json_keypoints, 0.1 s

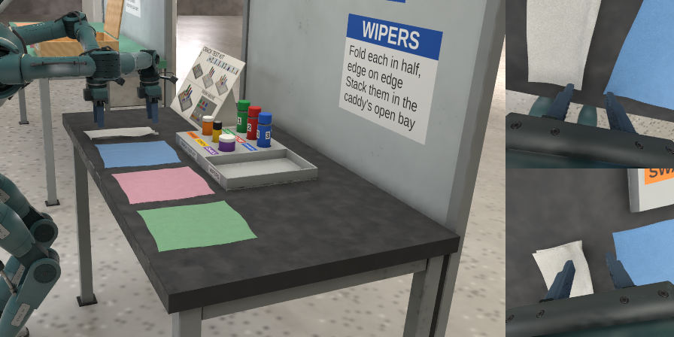R 557 -74 934, 7 0 -100, 2 -100 0, 50. L 368 -75 933, 1 1 -100, 0 -100 -1, 50. Base. Camera 6 -2028 1500, 41 84 -35, 91 -42 5
{"right": {"points": [548.2, -74.3, 1053.6, 556.0, -39.0, 933.9, 557.2, -109.0, 933.8]}, "left": {"points": [366.8, -76.1, 1053.2, 368.2, -110.3, 932.9, 367.8, -40.1, 933.4]}, "base": [0.0, 0.0, 0.000]}

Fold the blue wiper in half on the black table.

{"right": {"points": [547.9, -75.2, 1053.8, 555.9, -39.6, 934.2, 557.0, -109.6, 933.9]}, "left": {"points": [366.7, -76.7, 1053.3, 368.0, -110.9, 933.0, 367.7, -40.7, 933.5]}, "base": [1.1, -26.3, 0.001]}
